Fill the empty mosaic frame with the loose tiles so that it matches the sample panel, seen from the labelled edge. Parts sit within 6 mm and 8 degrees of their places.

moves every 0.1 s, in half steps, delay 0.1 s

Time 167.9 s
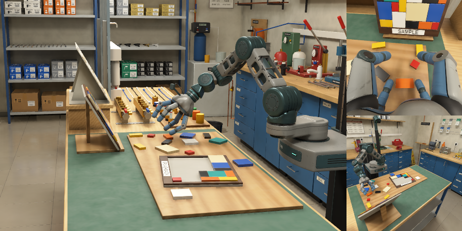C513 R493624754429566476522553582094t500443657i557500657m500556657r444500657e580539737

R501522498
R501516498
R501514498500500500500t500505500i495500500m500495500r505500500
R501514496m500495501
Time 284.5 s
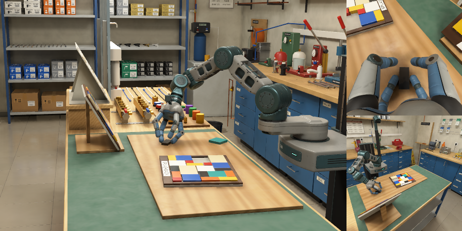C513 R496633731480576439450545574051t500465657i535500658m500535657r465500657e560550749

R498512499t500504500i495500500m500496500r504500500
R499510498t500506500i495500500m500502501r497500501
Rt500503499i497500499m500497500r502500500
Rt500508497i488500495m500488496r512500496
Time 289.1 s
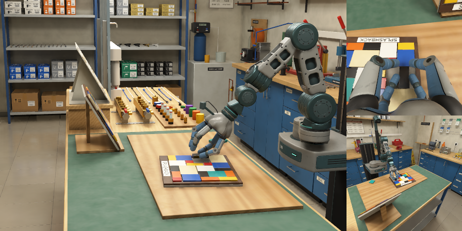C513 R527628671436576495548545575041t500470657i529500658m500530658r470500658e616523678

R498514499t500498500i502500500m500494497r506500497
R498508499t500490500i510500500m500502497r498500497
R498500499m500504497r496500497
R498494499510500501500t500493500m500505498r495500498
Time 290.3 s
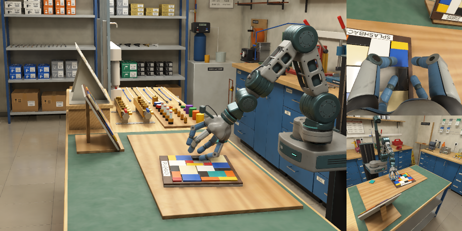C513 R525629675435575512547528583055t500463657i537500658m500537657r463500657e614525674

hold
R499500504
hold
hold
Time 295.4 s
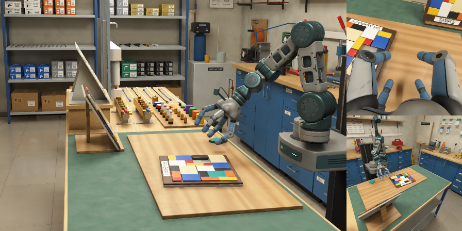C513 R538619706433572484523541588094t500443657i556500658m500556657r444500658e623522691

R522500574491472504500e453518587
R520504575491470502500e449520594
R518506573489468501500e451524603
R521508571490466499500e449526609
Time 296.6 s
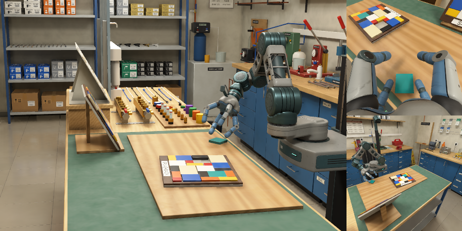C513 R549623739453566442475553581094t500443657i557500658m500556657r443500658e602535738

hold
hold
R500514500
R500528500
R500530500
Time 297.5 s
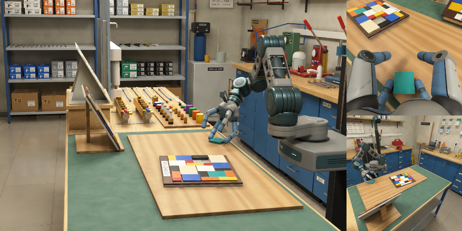C513 R548629740452566442475553581094t500443657i557500658m500556657r445500658e602538741

R498512499500502500500t500505500m500495501r505500500
R498510499t500505500i495500500m500501501r499500500
Rt500502500i496500499m500496500r504500500
Rt500508498i486500497m500486498r514500498
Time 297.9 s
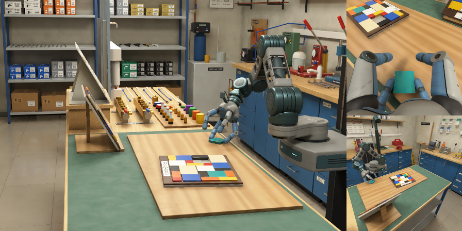C513 R549630740452566442475553581084t500449658i552500658m500552657r448500657e602538741

Rt500514496i477500494m500475494r525500494
Rt500514496i478500494m500474494r526500494
R499504498t500496502i508500502m500497501r503500501
R499498498m500497501
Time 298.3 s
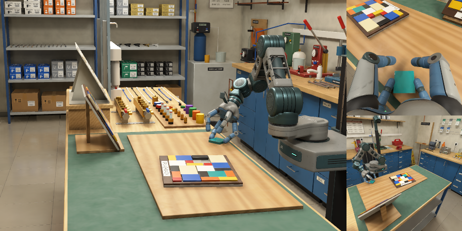C513 R549630740452567443475553581069t500462654i532500653m500551657r450500657e602538741

R499486498t500490503m500496501
R497474495m500494500r505500500
R496464483498494499500m500493500r507500500
R493462465498490499500i501500500m500492499r508500499
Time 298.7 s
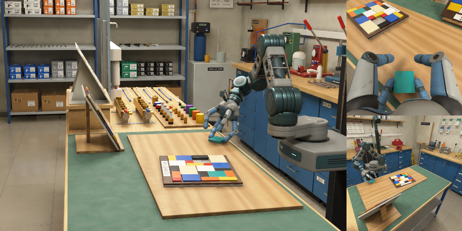C513 R548627739452566442476553581080t500453658i547500657m500552658r448500658e602536739

R485468445500484500500m500492499r509500499
R482476427499480502500t500498500i502500500m500493499r507500499
R479486414499476502500
R477492405500472500500m500492498r508500498
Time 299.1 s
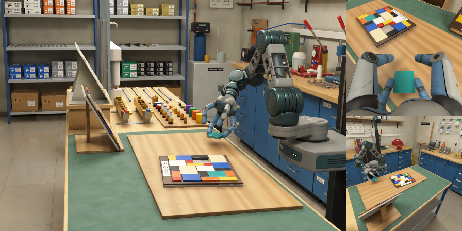C513 R546620728459566437467553578081t500452658i548500657m500552658r448500658e600532733

R476494401500472500500
R476498401500472500500m500491498r509500498
R476500403500472500500r509500498e475506460
R476500403500474500500e473508462
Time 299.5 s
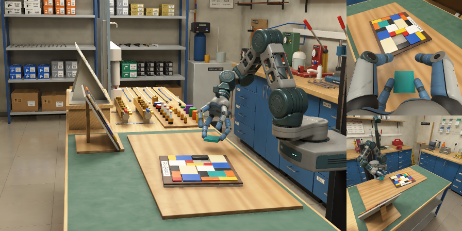C513 R541619707473566430451553569082t500450657i550500657m500551658r448500658e594531724

R478498401498474501500m500490498r510500498e469512467
R478498403498472501500t500498500i502500500m500492498r508500498
R476502403499472502500
R475506405500474500500
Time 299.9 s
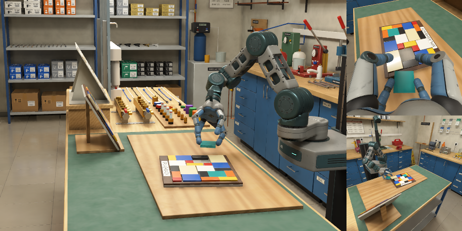C513 R536619685488566426438554557082t500450657i550500657m500551658r449500657e587533716

R479506414500478500500
R484506428499480502500r509500499
R487506445499486502500
R490508460499490502500
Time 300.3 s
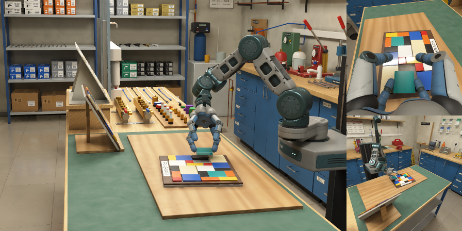C513 R532620666502566425429553545084t500449657i551500657m500552657r448500657e579536709

R493510478500494500500
R497510489500496500500m500491499
R499506496
R500504500
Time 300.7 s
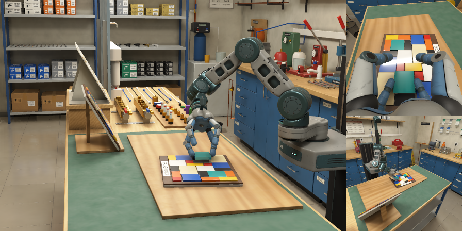C513 R530623660506566425426553541084t500449657i551500657m500552657r449500657e575539706

hold
hold
R500500500
hold
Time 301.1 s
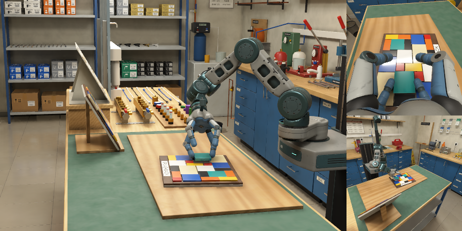C513 R530623660506566425426553541084t500449657i551500657m500552657r448500657e575539707

hold
R498502501500502500500
R495504503r509500500
R498506501
R498506501m500491500
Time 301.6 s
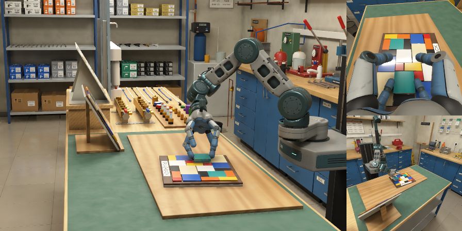C513 R530624660506566425426553542084t500449657i551500657m500552657r448500658e574539707

R500504500
R500502500t500494500i506500500m500497500r503500499
R500498500t500491500i509500500m500501500r498500499
R500496500m500503499r496500499
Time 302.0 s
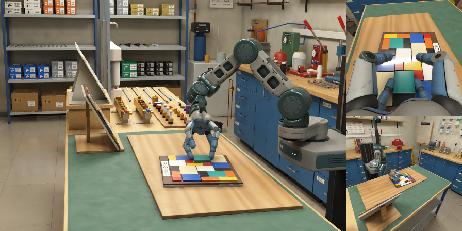C513 R530625660506566425426553542087t500446658i553500657m500552658r448500658e574540707

R500494500m500504499r496500499
R500494500m500505500r495500500
Rm500506500r495500500
Rr496500500
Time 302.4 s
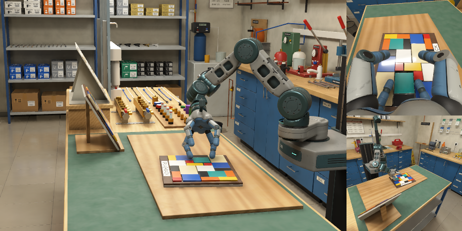C513 R530624660506566425426553542097t500440657i560500657m500557658r443500657e574539707

Rr497500500
hold
R500496500t500501500i499500500m500499500r501500500
R500484500t500504500i493500500m500494500r507500500
R500470500500502500500t500508499i488500499m500488499r512500499
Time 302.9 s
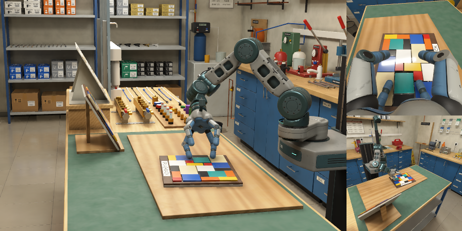C513 R530623660506566425426553542100t500440657i560500657m500559658r441500657e574539707

R502464492500506500500t500501500i500500501m500499500r500500501
R503460480502512501500t500493500i508500500m500508500r492500500
R502450468506518500500t500490500i513500500m500513500r487500500
R502438461508524500500t500497500i505500500m500505500r495500500
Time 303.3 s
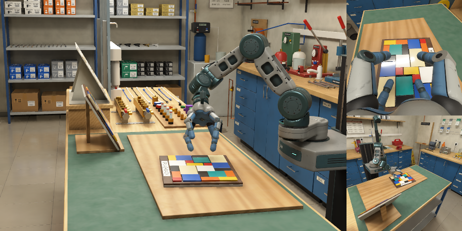C513 R530615658501567426429552547099t500440657i558500658m500558658r442500658e579535704

R501428457508530500500t500490500i511500500m500511500r489500500
R499420454508532500500t500495500i506500500m500506500r494500500
R498420454509532498500t500486500i514500500m500515500r486500500
R498426458509532498500t500496500i505500500m500505500r495500500
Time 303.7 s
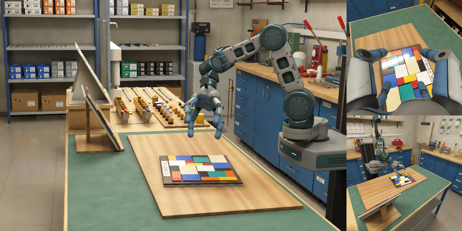C513 R529599648485572432442549565117t500432657i568500658m500568658r432500658e595526694

R498438467507528498500t500492500i509500500m500509500r491500500
R499450473506520500500
R498468483504514499500
R498482491502508501500t500498500
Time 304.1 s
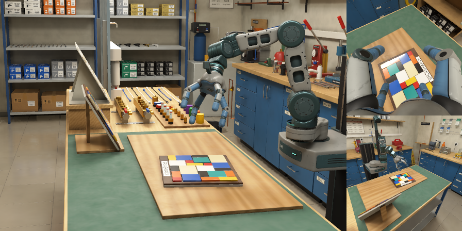C513 R529587642475576440456546577135t500423657i577500658m500577658r423500658e608522686

R499492496500504500500
R501500498
R500504500
hold
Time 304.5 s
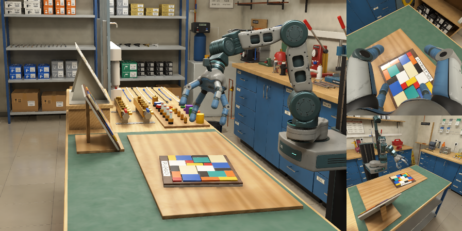C513 R528585641473576441459546579137t500422657i578500658m500578658r422500658e610521685

hold
hold
hold
hold
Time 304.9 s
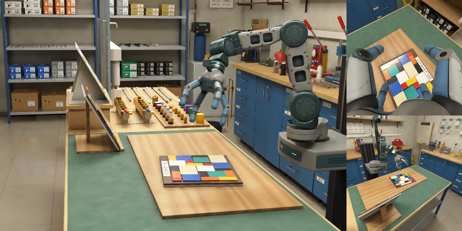C513 R528586641473576441459546579137t500422657i578500658m500578658r422500658e610521685

hold
hold
hold
hold
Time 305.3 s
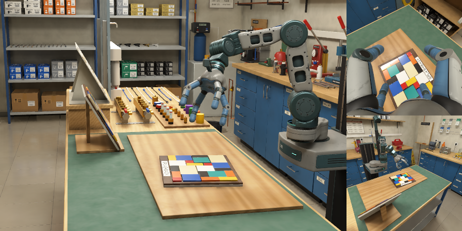C513 R528586641473576441459546579137t500422657i578500658m500578658r422500658e610521685

done
